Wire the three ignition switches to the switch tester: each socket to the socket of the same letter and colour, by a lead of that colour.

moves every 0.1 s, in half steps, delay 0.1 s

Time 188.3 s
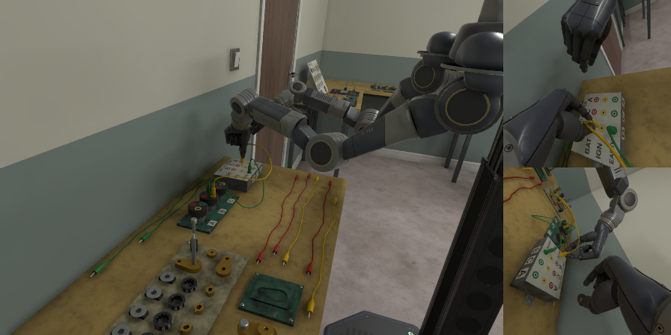C524 R503595549440580501456468416008t515530625i515563626m506544574r490541566l479539559e612581549 L495606519508600502527499404000t515462625i516444625m506455564r490458557l478459552e549570439

L503514497
L503510497
L501508498
L501508498
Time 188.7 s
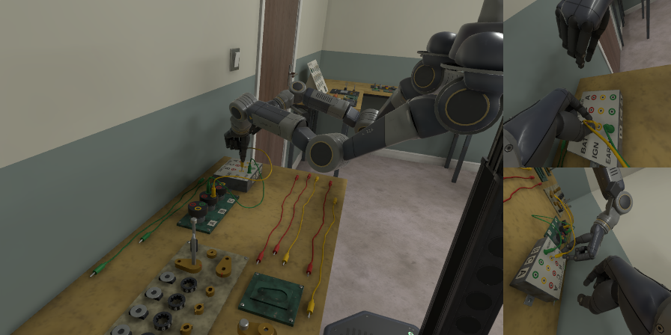C524 R503595549440580501456468416008t515530625i515563626m506544574r490541566l479539559e612581549 L495610519508600502527499404000t515462625i516444625m506455564r490458557l478459552e549570439

L503508497
L503510495
L503508495
L503506495499500498500
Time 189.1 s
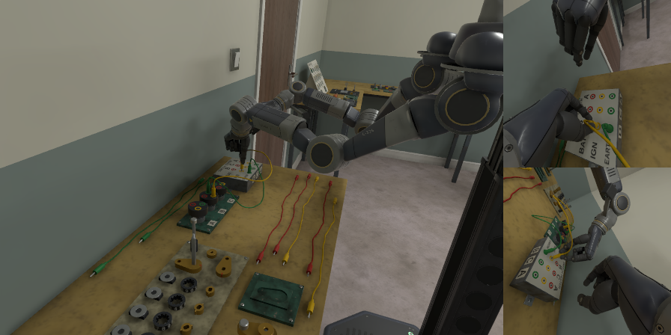C524 R503594549440580501456468416008t515530625i515563626m506544574r490541566l479539559e612581549 L495611519508600502527500404000t515462625i516445625m506455564r490458557l478459552e550571439

R501498498
hold
hold
L505512494
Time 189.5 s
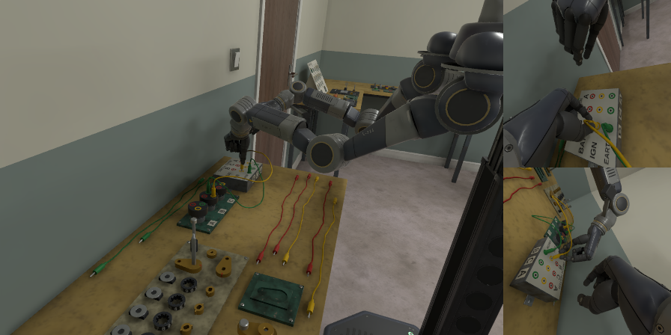C524 R503594549440580501456468416008t515530625i515563626m506544574r490541566l479539559e612581549 L495611519509600502527499404000t515462625i516445625m506455564r490458557l478459552e549570439

L506520494
L506522492
L506526492
L505532490
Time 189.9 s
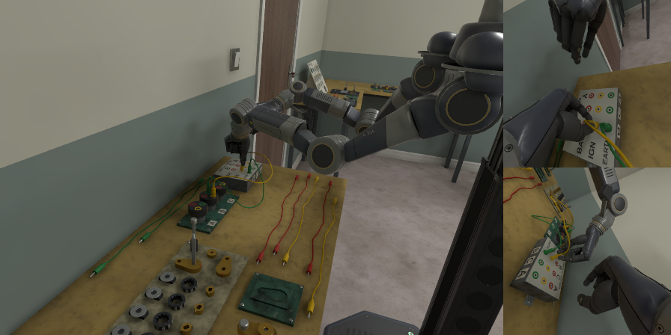C524 R503594549440580501456468416008t515530625i515563626m506544574r490541566l479539559e612581549 L495613519508600503527500404000t515462625i516445625m506455564r490458557l478459552e550571439

L507534489
L507534489
hold
L506518492
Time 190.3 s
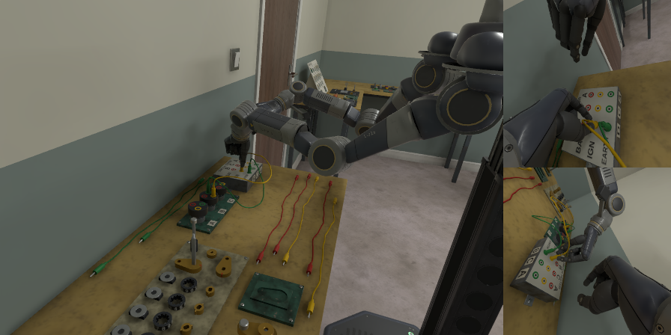C524 R503594549440580501456468416008t515530625i515563626m506544574r490541566l479539559e612581549 L495614519508600503527501404000t514461625i516444625m506455564r490458557l478459552e550572438

L505510494
L503502497
L501494498
L501494498500500500500
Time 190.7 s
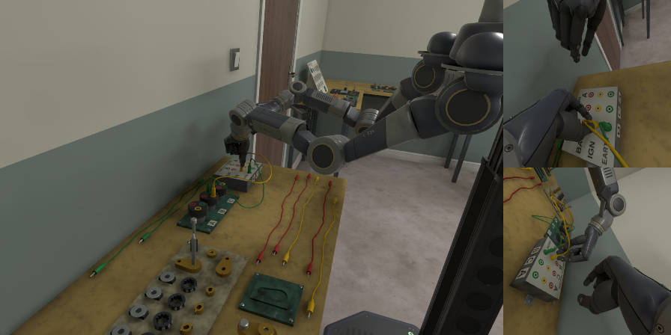C524 R503595550440580501456468416008t515530625i515563626m506544574r490541566l479539559e612581549 L495614519509600502527499404000t514461625i516444625m506455564r490458557l478459552e550571439

hold
hold
hold
hold
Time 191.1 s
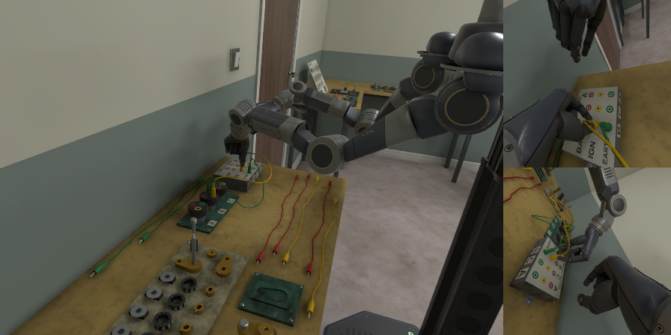C524 R503594549440580501456468416008t515530625i515563626m506544574r490541566l479539559e612582549 L495613519509600502527499404000t514462625i516444625m506455564r490458557l478459552e550571439

hold
L501494498
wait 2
Li501508498
Lt501496498i501504499m500500502r500500502l501500501
Lt501503499i500497499m500501507l501501504
Lt501508500i499493500m500503507r500500505l501502506
Lt501508500i499492500m500501506r500501503l500501503
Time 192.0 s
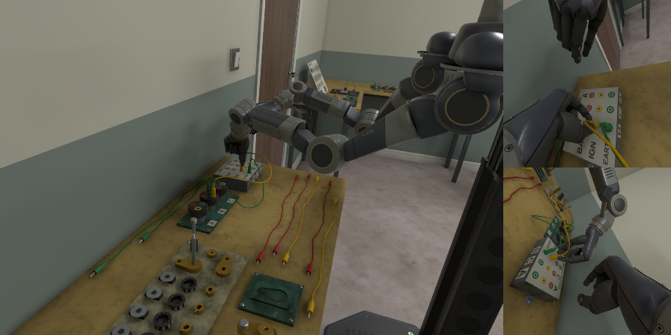C524 R503594549440580501456468416008t515530625i515563626m506544574r490541566l479539559e612581549 L495613519509600502527500404000t515463624i516443625m507456569r490458559l479459555e550571439

Lt500506500m500501503r500501502l500500502
Lm500500502r500500502l500500502
Lm500499502r500500502
L501494496r500500502
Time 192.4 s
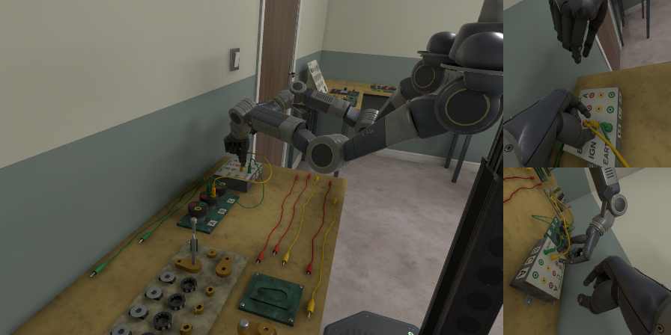C524 R503594549440580501456468416008t515530625i515563626m506544574r490541566l479539559e612581549 L495613519509600502527499404009t515470624i515436625m507457574r490459564l479460559e550571439

R505494490 L489476491r500500502
R509490481 L477452486i500501500l500501501
R509488476 L480428475500498500500r500501501
R511488476 L490420461500496500500r500501501
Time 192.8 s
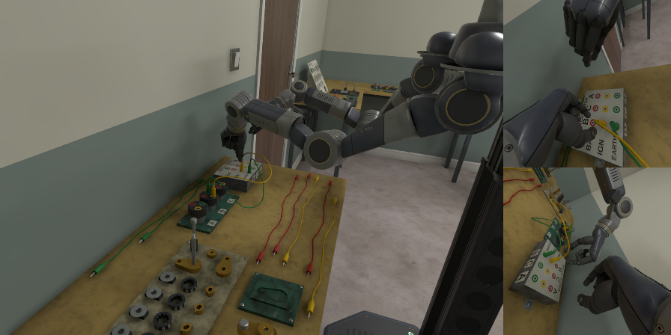C524 R504593547440580501456468416008t515530625i515563626m506544574r490541566l479539559e613583549 L491603517509600502528499404010t515471624i515436625m507456575r490459566l478461560e547567439

R512486471 L504438436500488500500
R513484469 L515466412498480501500
R514482464 L520488400498478501500
R514482462 L521502397499476502500
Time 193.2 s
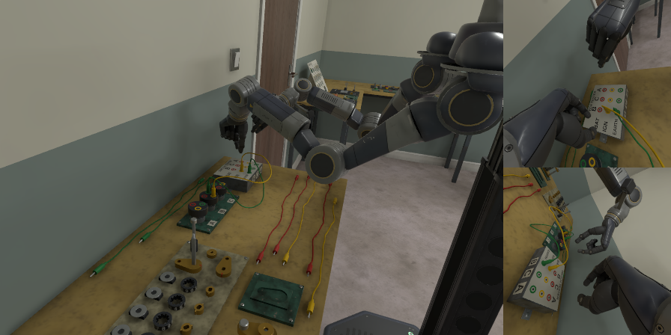C524 R507590540440580501456468416008t515530625i515563626m506544574r490541566l479539559e615585547 L493594500507600503540500408009t515471624i515436625m507456575r490460566l478461560e550578429

R514482464 L521508397499474502500
R516482464 L520510400498472501500
R516482464 L520512400496470501500
R514482464 L521512397496470501500
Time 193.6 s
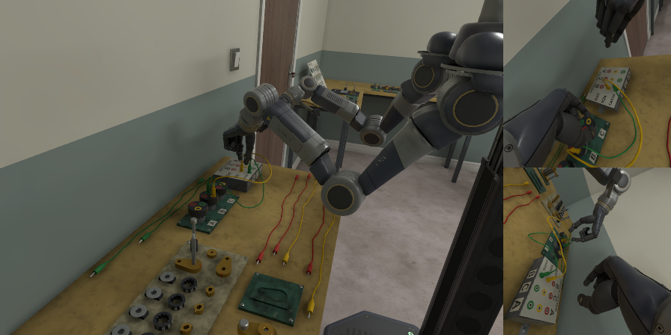C524 R510586532440580501456468416008t515530625i515563626m506544574r490541566l479539559e617587545 L497596478504600503558500419009t515471624i515436625m507456575r490460566l478461560e559590418

R514482464e504500501 L519512398498470501500
R516482464 L519512398498470501500
R517482466 L519512398496470501500
R516482464499500498500 L519510398497470503500
